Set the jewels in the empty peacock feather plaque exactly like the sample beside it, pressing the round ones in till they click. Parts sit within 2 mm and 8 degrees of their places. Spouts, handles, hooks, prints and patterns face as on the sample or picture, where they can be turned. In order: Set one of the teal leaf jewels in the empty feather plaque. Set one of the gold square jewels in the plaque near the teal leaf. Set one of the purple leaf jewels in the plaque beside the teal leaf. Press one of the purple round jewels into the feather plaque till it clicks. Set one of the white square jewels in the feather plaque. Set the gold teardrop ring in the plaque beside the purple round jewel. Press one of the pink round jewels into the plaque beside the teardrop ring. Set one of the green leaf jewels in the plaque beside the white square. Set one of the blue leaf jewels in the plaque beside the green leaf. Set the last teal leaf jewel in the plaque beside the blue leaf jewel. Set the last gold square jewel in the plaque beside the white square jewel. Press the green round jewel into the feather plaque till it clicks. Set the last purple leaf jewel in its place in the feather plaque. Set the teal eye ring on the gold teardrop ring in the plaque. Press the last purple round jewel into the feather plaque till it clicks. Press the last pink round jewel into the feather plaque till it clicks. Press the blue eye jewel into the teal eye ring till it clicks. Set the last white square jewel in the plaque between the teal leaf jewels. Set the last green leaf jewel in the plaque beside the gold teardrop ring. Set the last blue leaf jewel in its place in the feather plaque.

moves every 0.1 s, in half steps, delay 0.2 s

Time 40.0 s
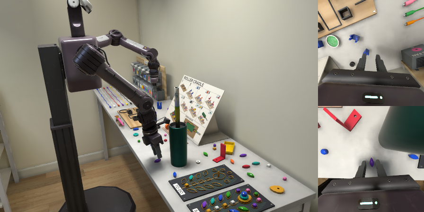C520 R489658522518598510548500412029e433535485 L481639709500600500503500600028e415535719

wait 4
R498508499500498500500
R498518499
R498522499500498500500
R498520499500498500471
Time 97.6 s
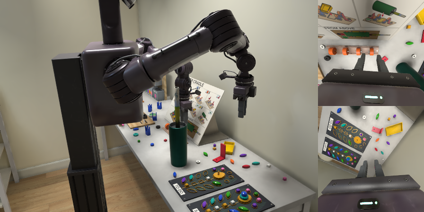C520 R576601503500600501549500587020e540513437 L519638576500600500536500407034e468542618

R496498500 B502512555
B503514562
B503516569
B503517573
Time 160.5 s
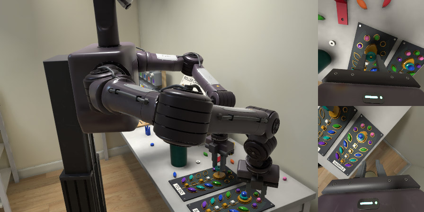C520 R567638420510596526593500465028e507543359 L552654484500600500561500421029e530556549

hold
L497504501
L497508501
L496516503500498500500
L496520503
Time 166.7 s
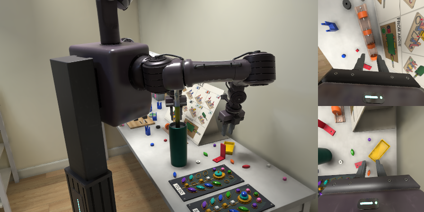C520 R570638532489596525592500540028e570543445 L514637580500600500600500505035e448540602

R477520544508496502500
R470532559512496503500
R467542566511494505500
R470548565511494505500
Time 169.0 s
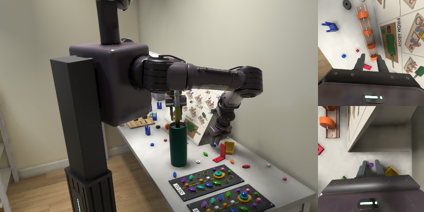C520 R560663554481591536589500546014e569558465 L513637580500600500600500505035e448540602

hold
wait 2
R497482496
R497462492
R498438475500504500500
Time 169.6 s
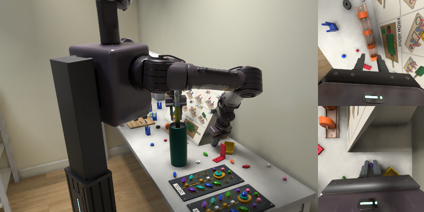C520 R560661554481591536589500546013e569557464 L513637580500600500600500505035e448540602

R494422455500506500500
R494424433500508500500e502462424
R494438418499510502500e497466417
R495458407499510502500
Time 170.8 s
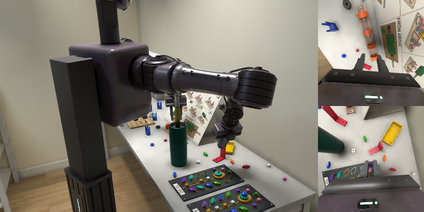C520 R559641498490591540597500523013e552548405 L513637580500600500600500505035e448540602

R494540409500510500500e435500450
R494554427500510500500e457500469
R498558448e485502491
R499548469498504499500e508500506
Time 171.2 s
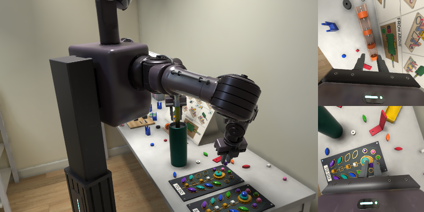C520 R558649481493591541599500516013e538548393 L513637580500600500600500505035e448540602

R497532488e515496509
R495514496e512496508
R496502498
hold
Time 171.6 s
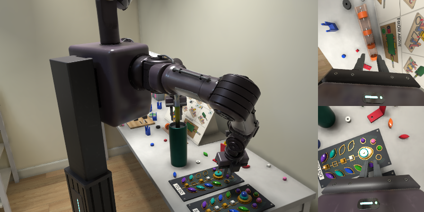C520 R558657477494591540599500514013e539547394 L514637580500600500600500505035e448540602

hold
hold
hold
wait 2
R497504501
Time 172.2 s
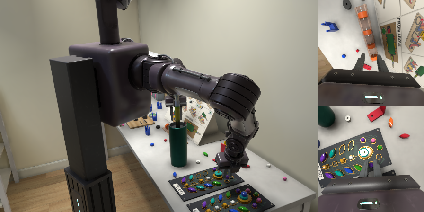C520 R558657477494591540599500514013e539547394 L514637580500600500600500505035e448540602

R498512504
R498518504500498500500
R497522501
R498526499
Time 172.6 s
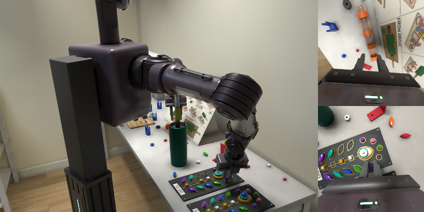C520 R558660477494591540599500515013e541547395 L513637580500600500600500505035e448540602

R499524502
R497528501
R497532501
R497532501
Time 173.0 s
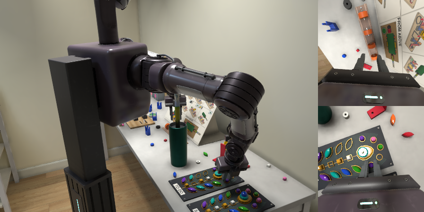C520 R558662477494591541599499515013e543547397 L513637579500600500600500505035e449540602

R502502501500500500500
hold
hold
hold
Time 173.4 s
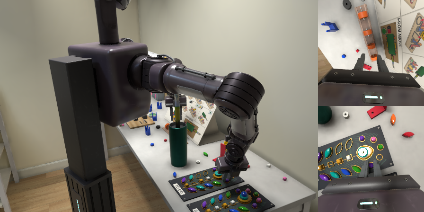C520 R558662477493591541599500515013e543547396 L514637580500600500600500505035e448541602

R503502504
R501500503 L497500501
R502498501
hold
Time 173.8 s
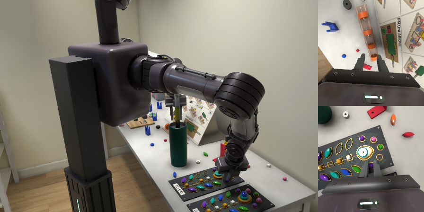C520 R558662477493591540599500515013e543547397 L513637580500600500600500505035e448540602

R502496501
hold
hold
R502494501e505496503
Re505494503
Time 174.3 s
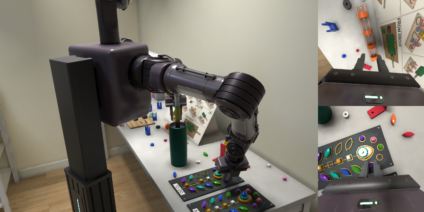C520 R558662477493591541599500515013e543547396 L513637580500600500600500505035e448540602

hold
hold
hold
R502496501501500498510
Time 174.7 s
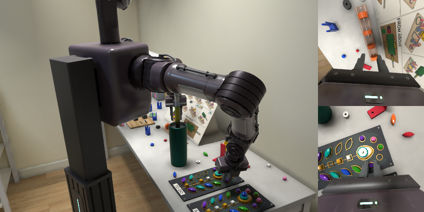C520 R558662477493591541599500516013e543547397 L513637580500600500600500505035e448540602

R502498501501500498507
hold
hold
hold
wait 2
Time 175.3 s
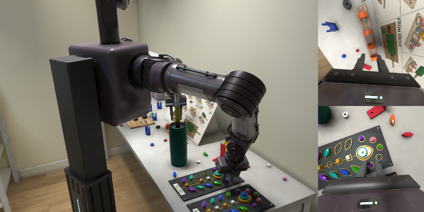C520 R559662477494591541599500515020e543547397 L513637580500600500600500505035e448540602

hold
R498480499
R506460501498504499508
R532444502496514498500
R559438501494522499500
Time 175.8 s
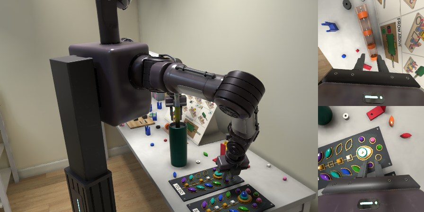C520 R560656477495591540599499513020e541546395 L513637580500600500600500505035e448540602

R580444500491530500500
R590458500491534500500
R597472501491536500500
R597484501488536501500
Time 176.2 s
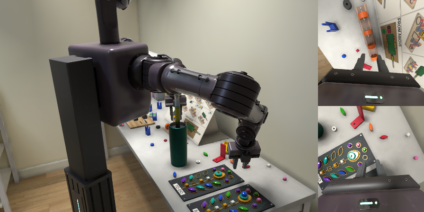C520 R576646477503593536600499493028e541546395 L513637580500600500600500505035e448540602

R597494501488536501500
R597502501490536502500
R595514500489536504500
R590526500489536504500
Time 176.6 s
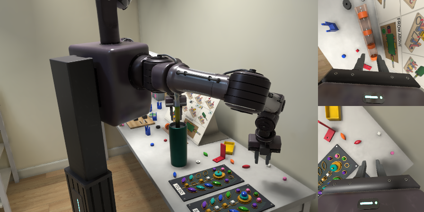C520 R598645478510596526594500466028e551547404 L513637580500600500600500505035e448540602

R578540499492532503500
R561550497495524502500
R535544496496514500500
R513530500498506499500
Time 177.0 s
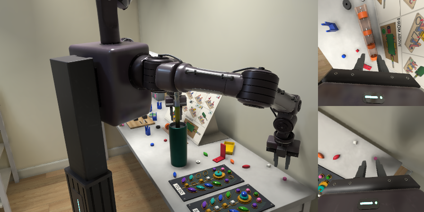C520 R617655478512598517583500444028e561550418 L514637580500600500600500505035e448540602

R501514498
hold
hold
hold
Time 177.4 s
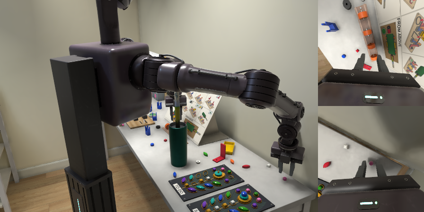C520 R618658478512598517582499443028e563551422 L513637580500600500600500505035e448540602

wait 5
R496496498
hold
hold
hold
R497500501500496500500
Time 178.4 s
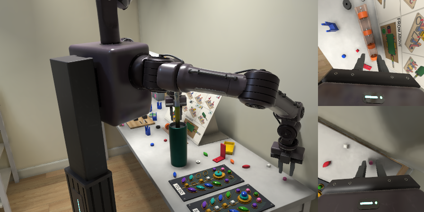C520 R618658478513598517582499443028e562551421 L513637580500600500600500505035e448540602

R496504500500492500500
R496510500500488500500e507498514
R496514498500486500500
R498514499500488500500
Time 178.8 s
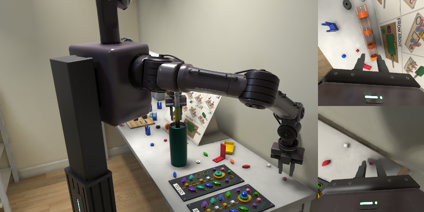C520 R618660478511598517586499449028e563551422 L513637580500600500600500505035e448540602

R496516500500494500472
R497512501
R496506498
hold
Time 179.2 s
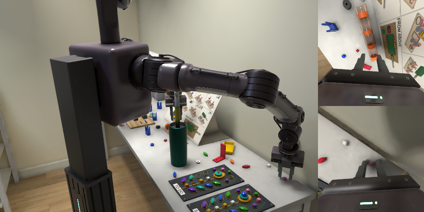C520 R618663478510598518588499452028e564552424 L513637580500600500600500505035e448540602

hold
hold
hold
hold
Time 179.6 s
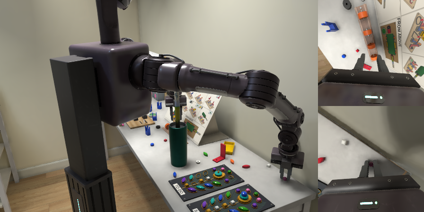C520 R618663478510598518588499452013e564552424 L513637580500600500600500505035e448540602

hold
R496480500
R487460500
R459442503500498500500
R432432508500494500500
R411442511500494500500
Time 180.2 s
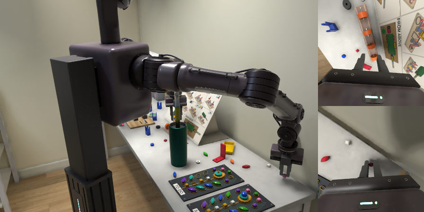C520 R614656478510598518588499453013e561550419 L514637580500600500600500505035e448540602

R397458512500494500500
R393474512500494500500
R392488514501492503500
R390504513501492503500
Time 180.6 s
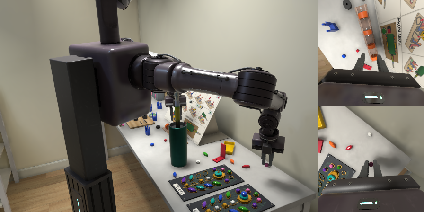C520 R593646480510598519590499457013e554547407 L513637580500600500600500505035e448540602

R393518512500494500500
R406534511500494500500
R427544510
R455542506
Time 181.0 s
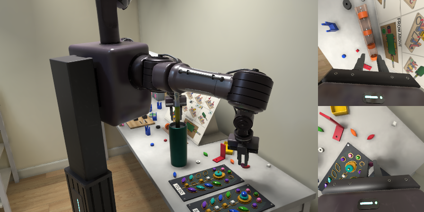C520 R571650483509598519592499461013e551547404 L513637580500600500600500505035e448540602

R481532502500498500500
R494516499
hold
hold
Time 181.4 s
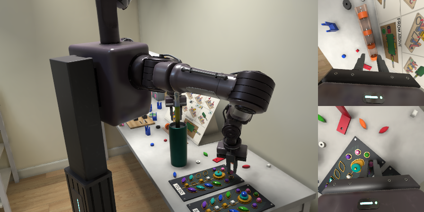C520 R565657483508598519593500463013e553549407 L514637580500600500600500505035e448540602

hold
hold
hold
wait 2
R496504500
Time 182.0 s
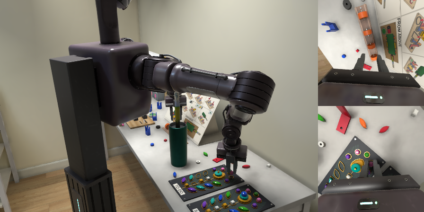C520 R565657483508598519593500463013e553549407 L513637580500600500600500505035e448540602

R496512500
R498520499
R498524499
R498526499
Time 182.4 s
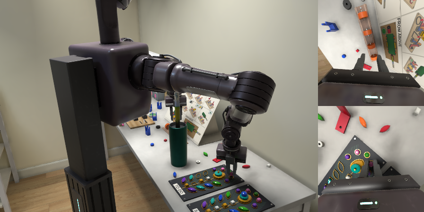C520 R565660483508598519593500463013e554549408 L513637580500600500600500505035e448540602

R499524502
R500528500
R500532500
R498532499
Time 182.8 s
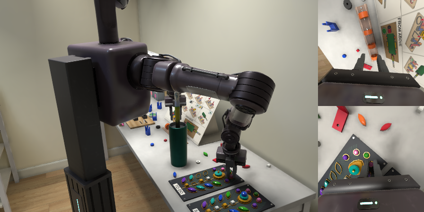C520 R565662483509598519593499463013e555550409 L513637579500600500600500505035e448540602

hold
R498532499
hold
R498530499
R498518499
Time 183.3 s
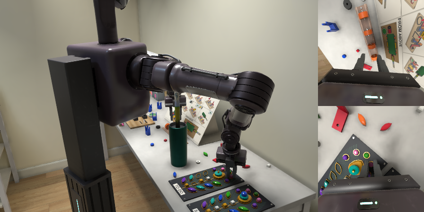C520 R565662483509598519593499463013e555550409 L513637580500600500600500505035e449540601

R498504499
R500498500
R499496502
R499494502
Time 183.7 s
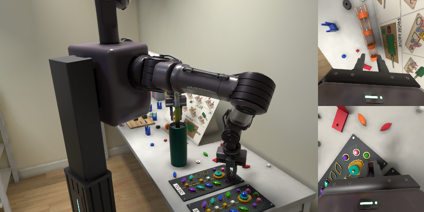C520 R565662483507598519593500463013e555550409 L514637580500600500600500505035e448540602

hold
hold
R499496502500500500510
R499496502500500500507
hold
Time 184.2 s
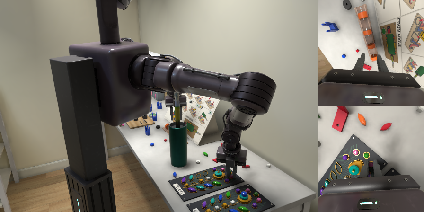C520 R565662483508598519593500463013e555550409 L513637580500600500600500505035e448540602

hold
R496500498
hold
hold
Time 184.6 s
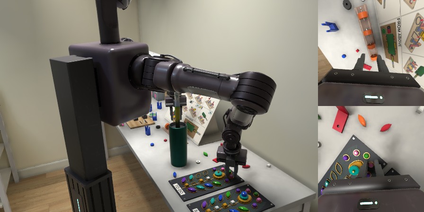C520 R565662483508598519593500463020e555550409 L513637580500600500600500505035e448540602

hold
hold
hold
R498500499
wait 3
R499482502501502498500 L487502494500498500500
R507462503503504499507 L475504488500494500500
R531446514505510498500 L457508480500490500500
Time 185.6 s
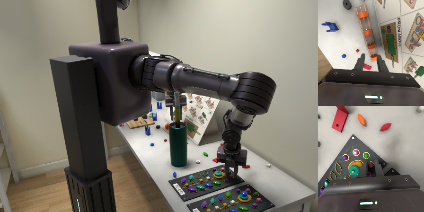C520 R565661483508598519593500462020e554550408 L513637579500600500600500506035e448540602

R557440524506520496500 L442514473500486500500
R576450531509526495500 L431522468500482500500
R588464534510528493500 L428528466500480500500
R591480536510530493500 L430530465500482500500
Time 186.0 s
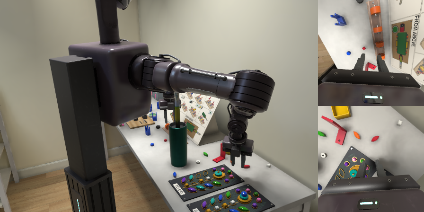C520 R577650488513596523587500450027e553548407 L501640573500600500599500516035e441543605

R593490537509530491500e533500542 L430534465500482500500
R591504536509530491500e536500550 L433540469500482500500
R590514535509530491500 L438546471500484500500e480524506
R575530528506526492500 L453546478500488500500
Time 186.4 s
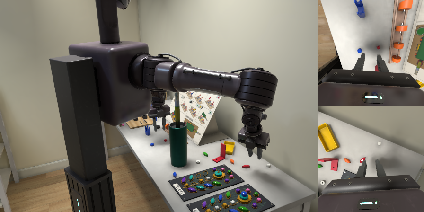C520 R598648497524594525573500432027e559548415 L487648566500600500595500530035e434549607

R560540523506520492500 L469542486500492500500
R535540514504512495500 L480532491
R512530503 L491520496
R500514500501502498500
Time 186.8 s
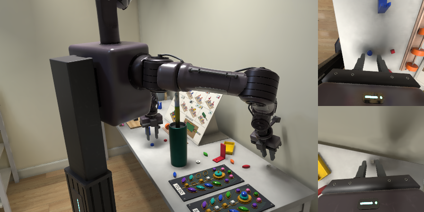C520 R611655502532592525562500421027e564551425 L480657562500600500593500536035e432554607

hold
hold
L497500501
hold
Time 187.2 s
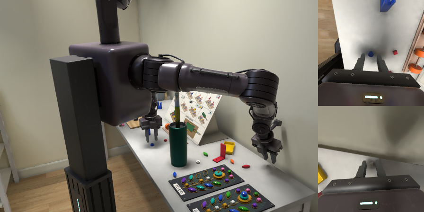C520 R612657502532591525561500421027e565552426 L479658562500600500593500536035e432555607

hold
L498500499
hold
L498500499
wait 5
R496508498 L496510498
R496516498 L496520498498502499500
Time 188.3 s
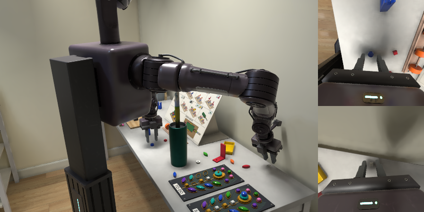C520 R612658502532591525561500421027e565552426 L480659562500600500593500536035e432555607

R496520500500502500500 L496522498
R497518501500502500473 L497520501500502500465
R498514499 L497514501
R498506499 L498506499
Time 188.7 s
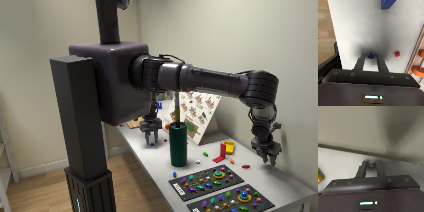C520 R611662502532591525560500420027e565554428 L479664562500600500594500535035e432557606

L498502499
hold
hold
hold
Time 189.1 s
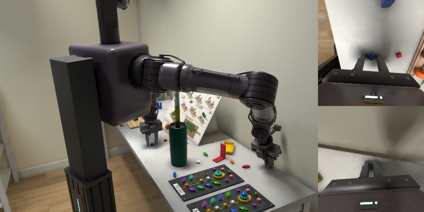C520 R611663502532591525560500420012e565554428 L479664562500600500594500535035e433558606

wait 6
R498496499
hold
hold
R497498501
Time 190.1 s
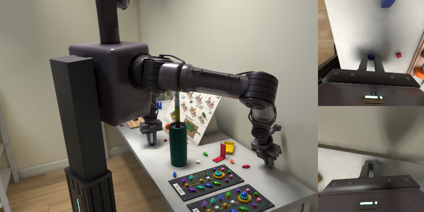C520 R612663502532591525560500420012e565554428 L479664562500600500594500535019e433558606

R497490501 L498494499
R495476502 L497486501
R481458509500496500500 L505472504501498498500
R459442521500490500500 L514456509
R441438532500486500500 L526448515500496500500
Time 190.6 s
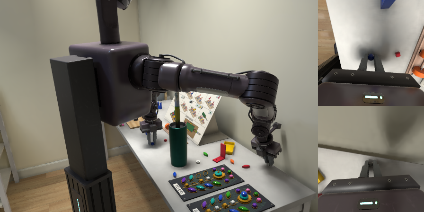C520 R609657503532591525562500422012e564553426 L481660562501600500594499535019e432556607

R429446539498482499500e501486498 L541448521500492500500
R422456545500480500500e505486509 L550454526500490500500e525472494
R419464546500480500500 L554458530499492502500e529470494
R417470545500480500500 L559462530500492500500
